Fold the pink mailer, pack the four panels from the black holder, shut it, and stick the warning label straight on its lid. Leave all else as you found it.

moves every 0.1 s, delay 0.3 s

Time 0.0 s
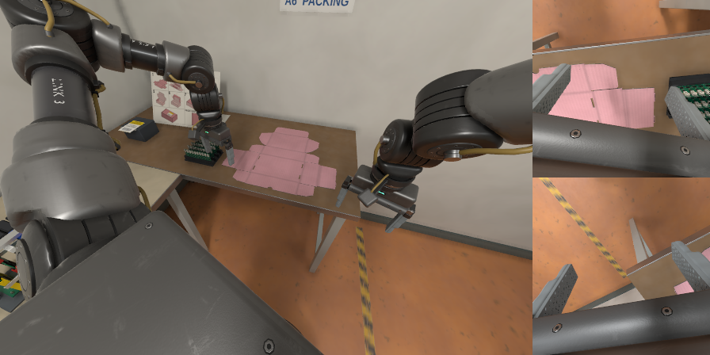C546 R566601313500600500419500559110e587493264 L463610381500600500419500559110e416515349 E537546

hold
R500499500 L500499500
R500495500e500495500 L500495500e500496500
R500490500e500490500 L500490500e500490500
R500486499e500486500 L500486499e500485500
R500482499e500482500 L500482499e500482500
R500478500e500479499 L500477500e500479500
R500474500e500476498 L500473500e500476499
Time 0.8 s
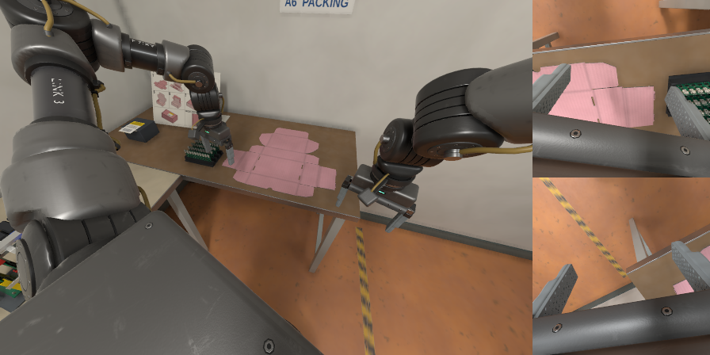C546 R566600313500600500419500559110e587492263 L463609381500600500419500559110e416514349 E537546

R500475500e500476498 L500475500e500476499
R501476499e500477499 L500477499e500477500
R501478499e500478500 L500478500e500479500
R500478500e500478500 L500478500e500479500
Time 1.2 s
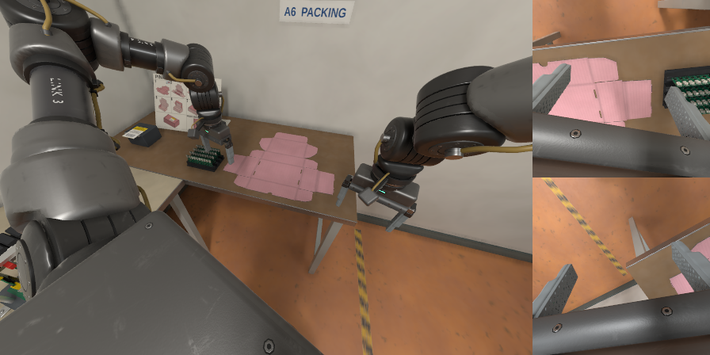C546 R566599313500600500419500559110e586492263 L463608381500600500419500559110e416514348 E537546

R500479500e500479500 L500478500e500479500
R500479500e500479500 L500479500e500479500
R500478500e500479500 L500478500e500478500
R500479500e500479500 L500479499e500479500
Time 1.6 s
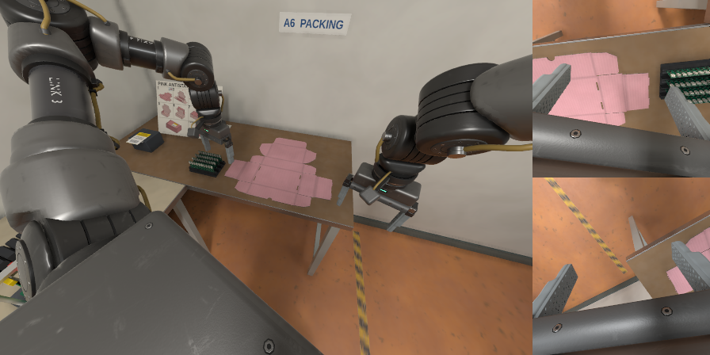C546 R566599313500600500419500559110e586491263 L463608381500600500419500559110e416513348 E537546

R500480500e500480500 L500480499e500479500
R500481499e500480500 L500481500e500480501
R500479499e500479500 L500479500e500479500
R500479500e500479500 L501478500e500479500
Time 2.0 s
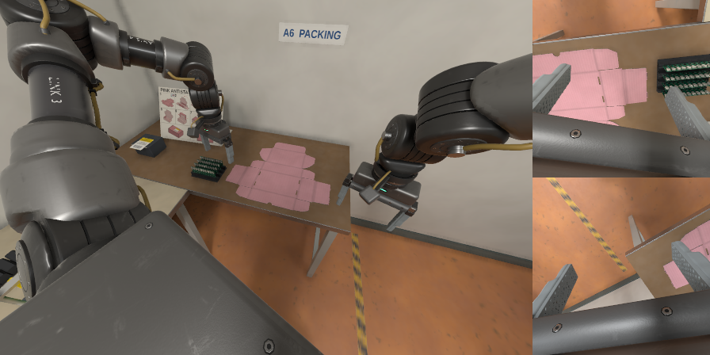C546 R566599313500600500419500559110e586492263 L463608381500600500419500559110e416514348 E537546

R500480500e500480500 L500479499e500480500
R500480500e500480501 L500480500e500480501
R500479500e500479500 L500480500e500479501
R500478500e500478500 L500479500e500478500
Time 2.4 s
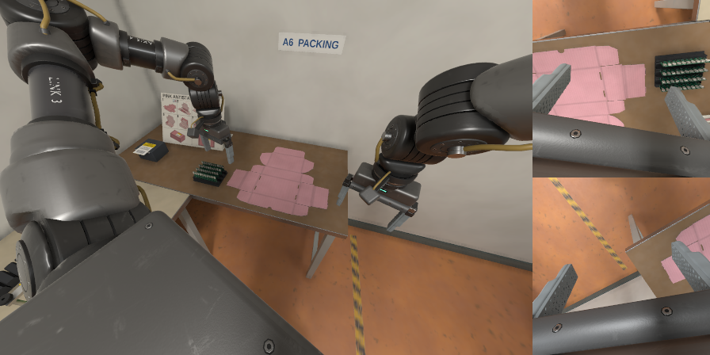C546 R566599313500600500419500559110e586491263 L463608381500600500419500559110e416513348 E537546

R500479499e500479500 L500478500e500478500
R501478499e500478500 L500477499e500478500
R501478499e500478500 L500477499e500478500
R500478500e500478500 L500479500e500479500
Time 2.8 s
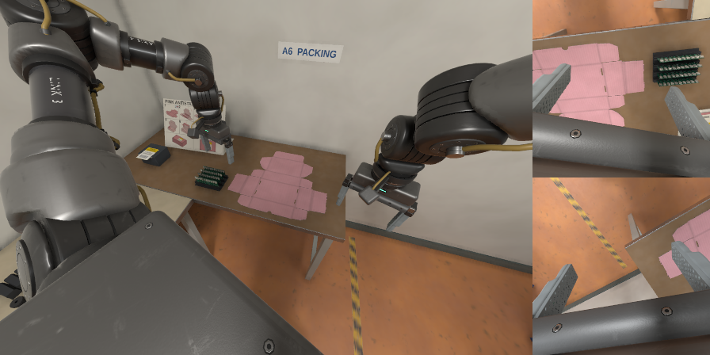C546 R566599313500600500419500559110e586491263 L463608381500600500419500559110e416513348 E537546

R500479500e500479500 L500479500e500479500
R500479500e500479500 L500479500e500479500
R500479500e500479501 L501479500e500479500
R500482500e501481502 L501482500e501481502
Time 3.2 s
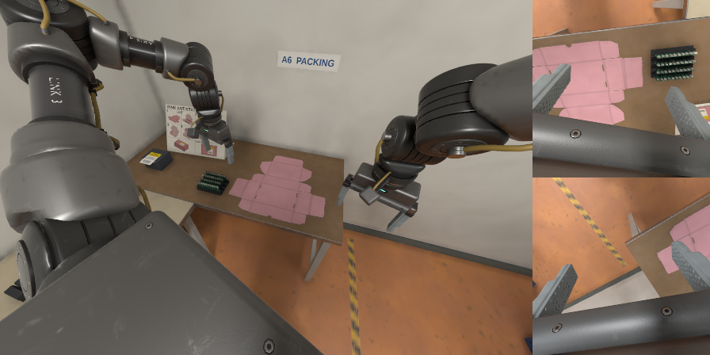C546 R566599313500600500419500559110e586491263 L463608381500600500419500559110e416513348 E537546

R500487500e501484503 L500487499e501484502
R500492500e500490502 L500492500e500489501
R500496500 L500496500
hold
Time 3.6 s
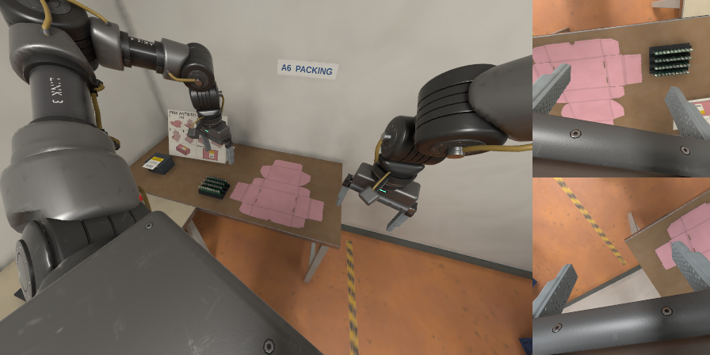C546 R566600313500600500419500559110e587492264 L463609381500600500419500559110e416514349 E537546

hold
hold
hold
L499499500
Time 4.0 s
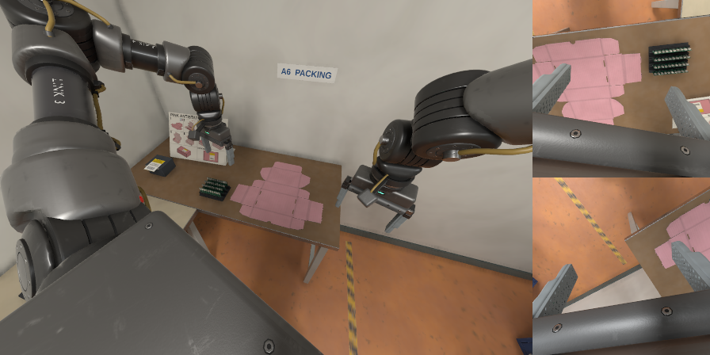C546 R566601313500600500419500559110e587493264 L463610381500600500419500559110e416515349 E537546

L496500501
L491501502501500499500
L486502503
L480503504501501498500e483505493
L476505504501501498500e480506491
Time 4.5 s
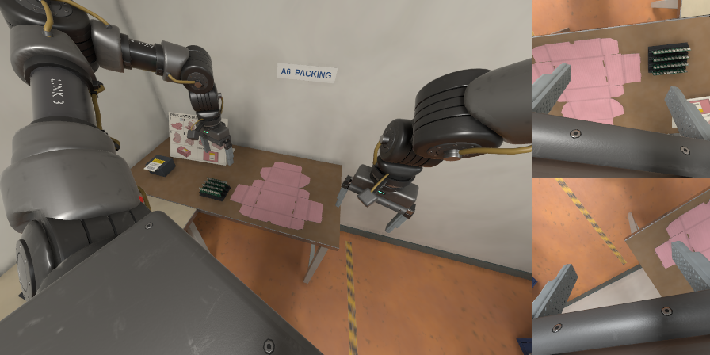C546 R566601313500600500419500559110e586493264 L461610381500600500419500559110e414516348 E537546

R500500499 L473507503502502498500e476510489
L471512501501502498500e473516488
L471516499501503497500e472520487
L471521497500504496500e471524486
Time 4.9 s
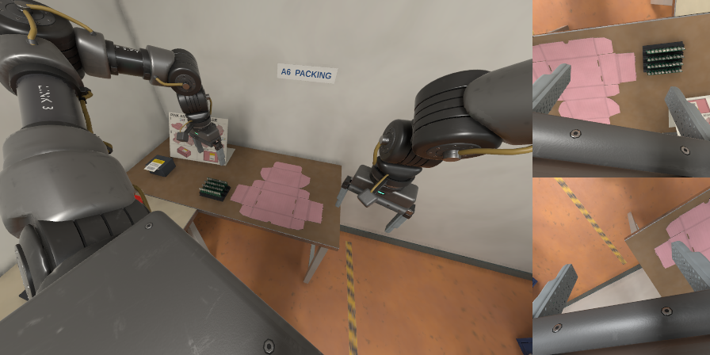C546 R566601313500600500419500559110e587493264 L452612383503600502420501560110e406519344 E537546

L474526495500506496500e472529487
L478532491500507495500e474536488
L485538488499509494500e477539489
L494543485498512494500e482545492
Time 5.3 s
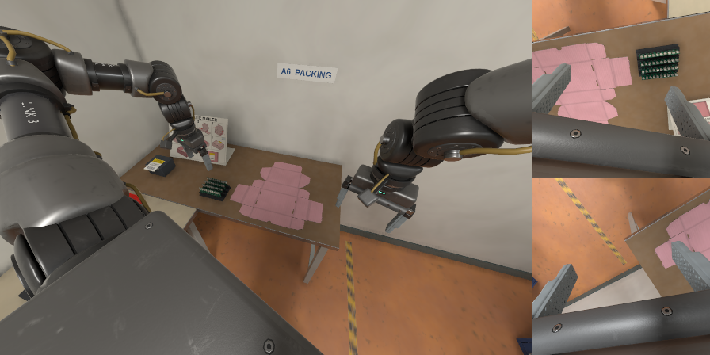C546 R566601313500600500419500559110e587493264 L440620382509600502424506565110e394529339 E537546

L503546483498514494500e488549495
L514549480499517493500e493552497
L526550479499520492500e500554500
L538549478499523492500e510556506
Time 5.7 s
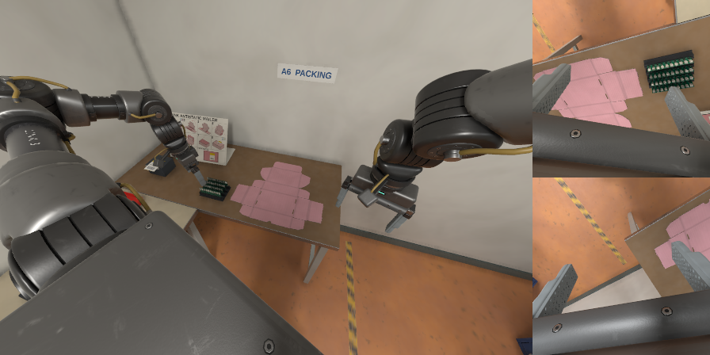C546 R566601313500600500419500559110e587493264 L436636377517599498435513575110e387542336 E537546

L548547477500526492500e518554510
L556541477502529492500e526551513
L564537477503531491500e534546517
L567530478504533492500e542539521
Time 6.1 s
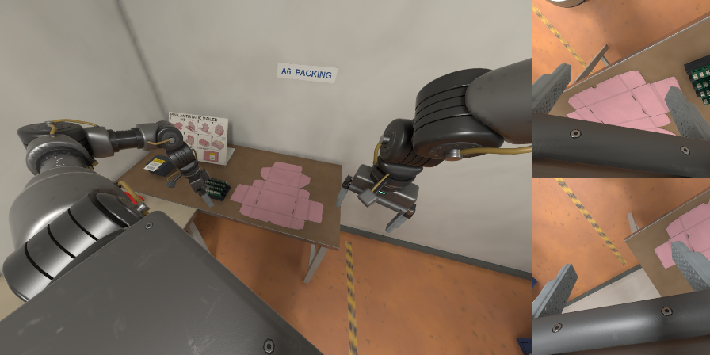C546 R566600313500600500419500559110e587493264 L448656368527596490462520590110e387565336 E537546

L568523479506535493500e548531524
L568517480508537494500e553525525
L565511483510538494500e556516525
L562506486511538495500e558508524
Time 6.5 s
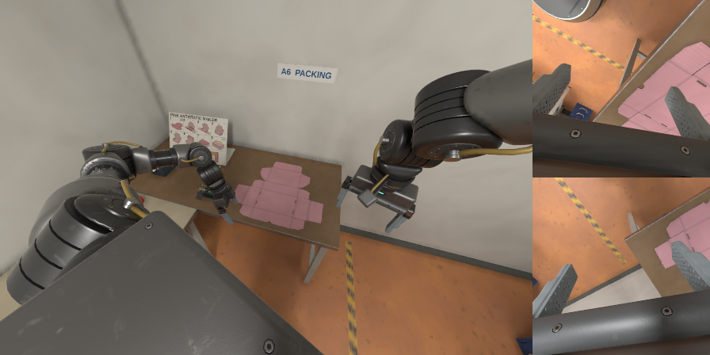C546 R566601313500600500419500559110e587493264 L475671359531593481509517598110e401585343 E537546

L556502489512537497500e558501522
L551499492514537498500e558494521
L544496496514535499500e555488518
L538493501514533500500e552483515
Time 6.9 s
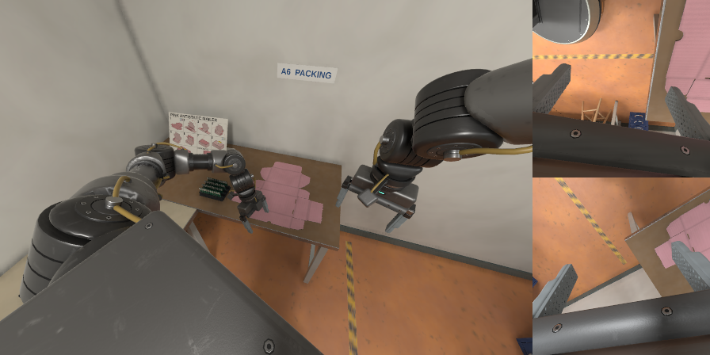C546 R566601313500600500419500559110e587493264 L504676352526594478565500576110e430592356 E537546

L533491504515531501500e549480512
L529490507515529502500e545480509
L524489509514526503500e541478507
L520488511513523503500e536477505
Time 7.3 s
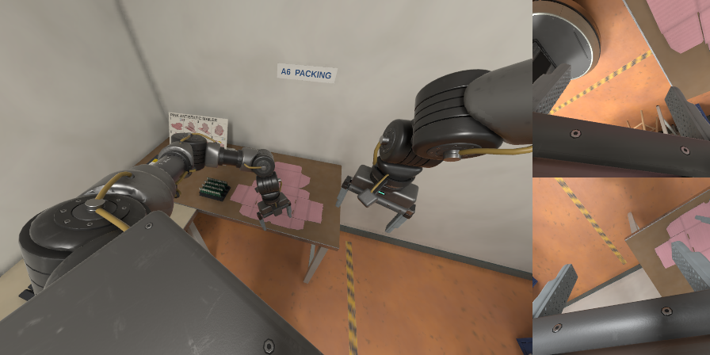C546 R566601313500600500419500559110e586493264 L521673352517598488593488534110e452586362 E537546

L517488511512520503500e530478503
L514489511510517503500e527482501
L510491510508513503500e520483501
L507493508507510502500
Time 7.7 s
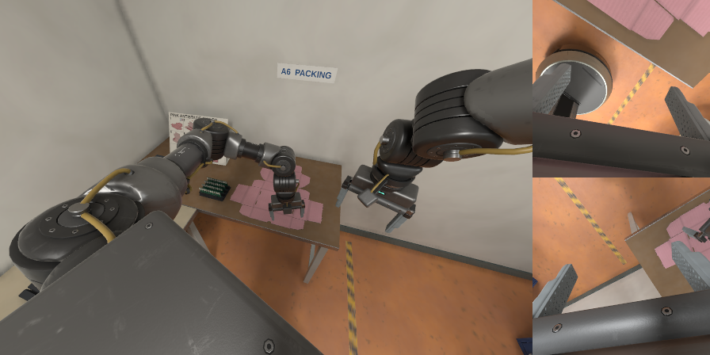C546 R566601313500600500419500559110e586493264 L530669356511599502599489498110e467577365 E537546

L505495506505507502500
L503497503
L501498501501501500500
hold
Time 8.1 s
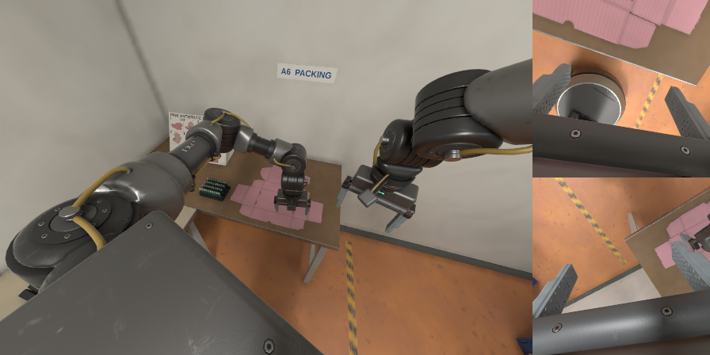C546 R566601313500600500419500559110e587493264 L533666360508599511598494481110e474571365 E537546

hold
hold
B500500503
B500500512
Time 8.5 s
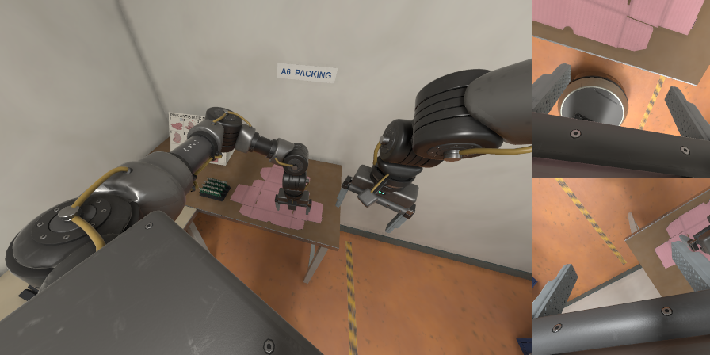C546 R566601313500600500419500559110e587493264 L534665360508599511598494480110e474571365 E537546

B500500523
L498500500 B500500535
R497500501 B500500544
L497500501 B500500553
B500500561
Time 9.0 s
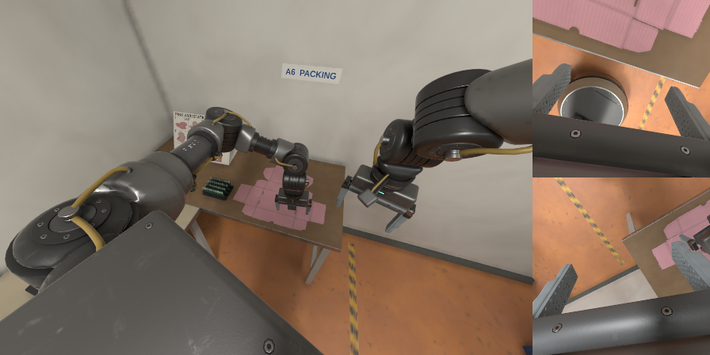C546 R566601313500600500419500559110e585493265 L533665361508599511598494480110e471571365 E537546

R499499500 L499500500 B500500568
B500500574
B500500577
R499500500 B500500579
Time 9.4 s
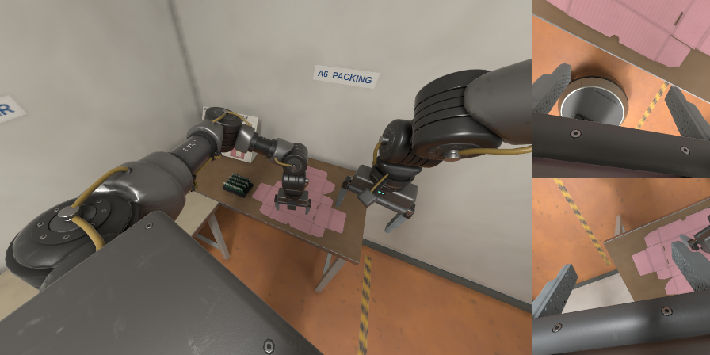C546 R565601313500600500419500559110e585493266 L533665360508599511598494480110e470571364 E537546

B500500581
B500500580
B500500577
B500500575
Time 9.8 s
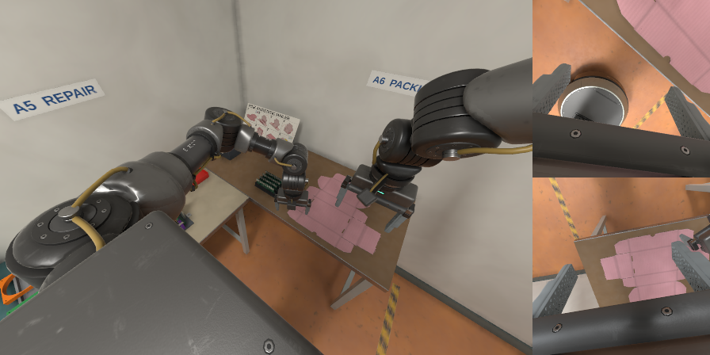C546 R565601313500600500419500559110e585493266 L533665360508599511598494480110e469571364 E537546

B500500570
B500500563
B500500555
B500500546
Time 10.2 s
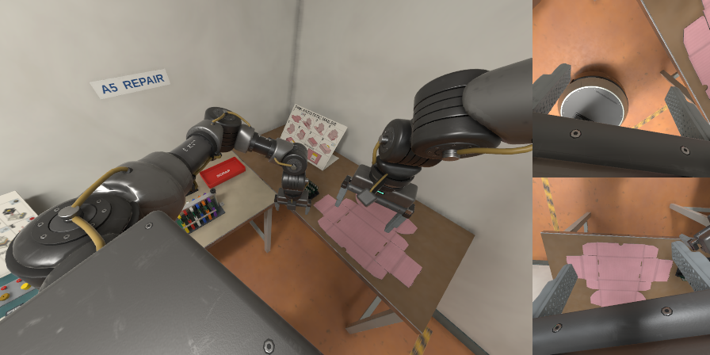C546 R565601313500600500419500559110e585493266 L533665360508599511598494480110e470571364 E537546

B500500536
L502499499 B500500526
R502500499 B500500515
R502500498 L502500499 B502500505
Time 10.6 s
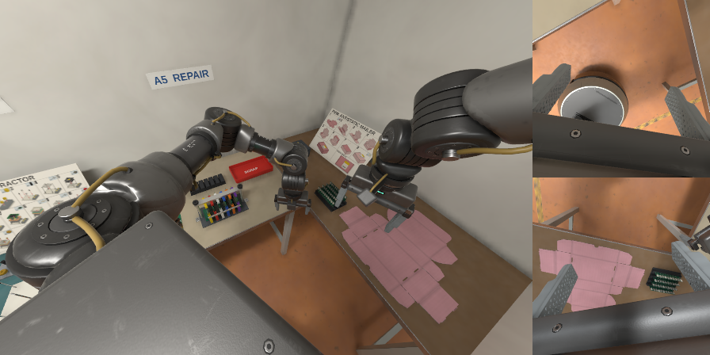C546 R566601313500600500419500559110e587493264 L533665360509599511598494480110e474571365 E537546

L502500499 B509500500
R502500500 B521500499
B533500499
B544500500
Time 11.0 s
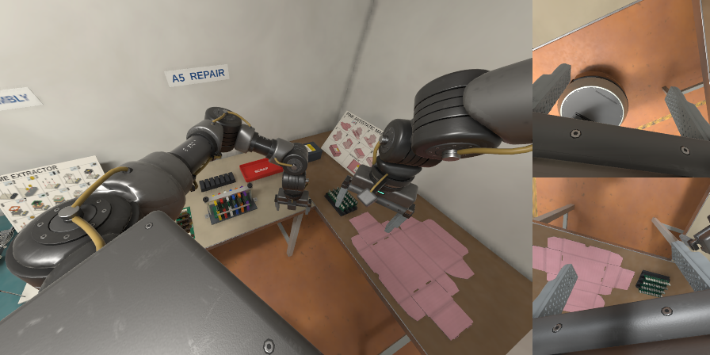C546 R566601313500600500419500559110e588493265 L534665361509599511598494480110e475571366 E537546

B553500500
B559500500
B562500500
B563500500
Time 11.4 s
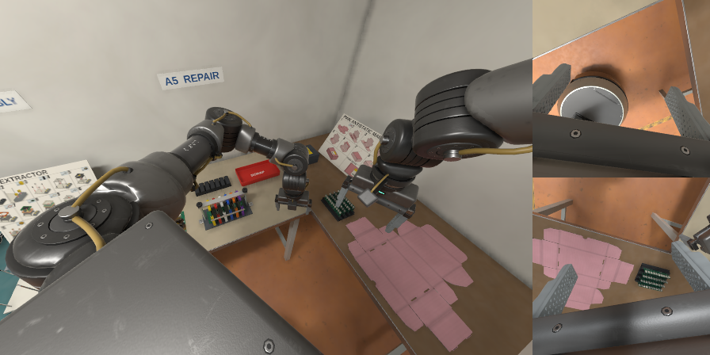C546 R566600313500600500419500559110e589493267 L534665361509599512598494480110e476571368 E537546

B559500500
B554500500
B547500500
B538500500
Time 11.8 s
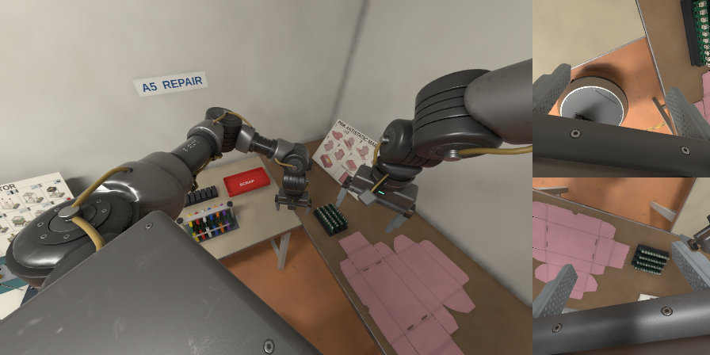C546 R566601313500600500419500559110e588493266 L533665360508599511598494480110e476571367 E537546

B526500500
B514500500
B503500496
B499500485
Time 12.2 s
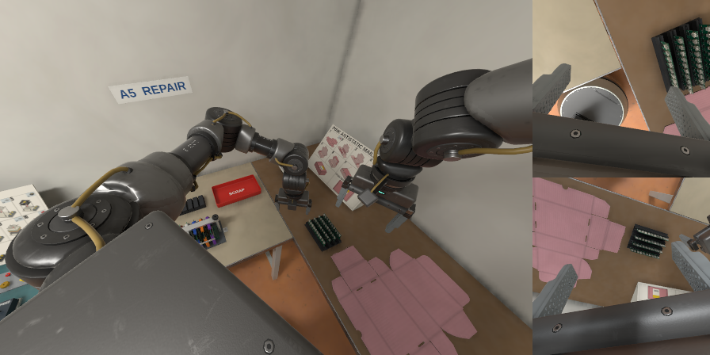C546 R566601313500600499419500559110e586493263 L533666360508599511598494480110e474571364 E537546

B499500470
R502500498 B500500455
L505501501 B500500444
B500500434
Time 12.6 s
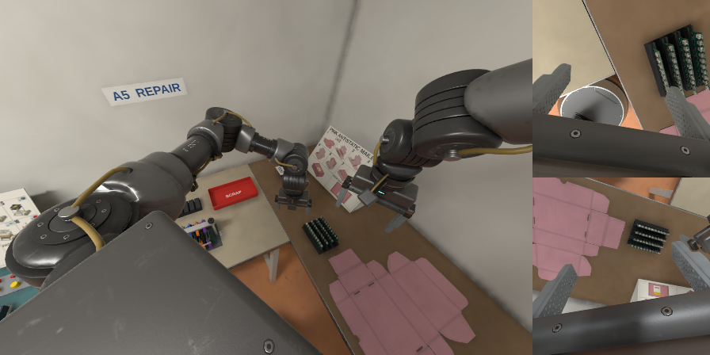C546 R566601313500600500419500559110e587493263 L534665360508599511598494480110e474571365 E537546

R502500499 L502500499 B500500428
B500500426
B500500427
B500500431
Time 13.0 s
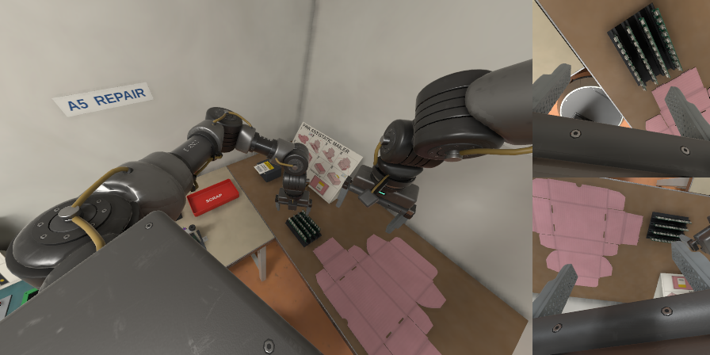C546 R566601313500600500419500559110e587493260 L534666360508599511598494480110e478571364 E537546

B500500437
B500500447
B500500461
B500500475
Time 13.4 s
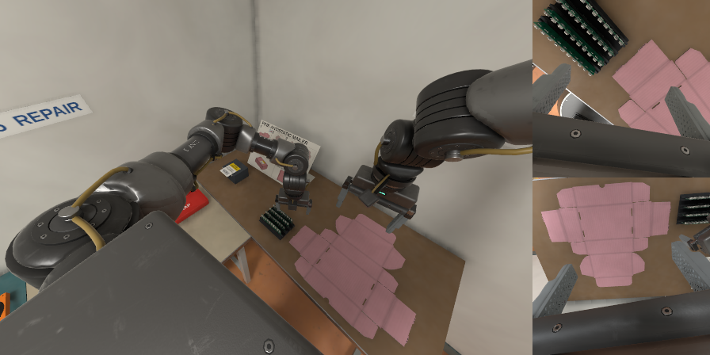C546 R566601313500600500419500559110e588493262 L534665360508599511598494480110e478571366 E537546

R497499500 L497499500 B500500489
hold
hold
hold
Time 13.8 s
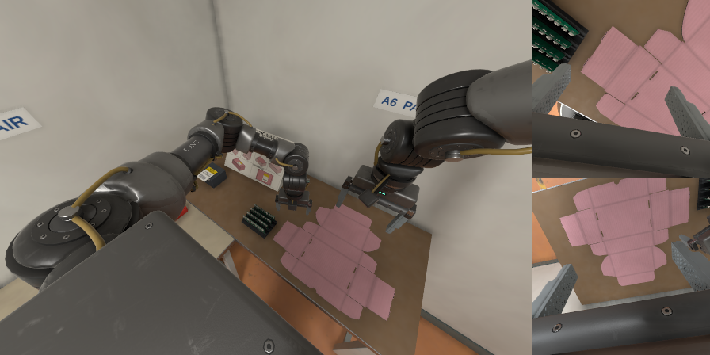C546 R566601313500600500419500559110e586493264 L533665360508599511598494480110e474571365 E537546

hold
R501500499
hold
hold
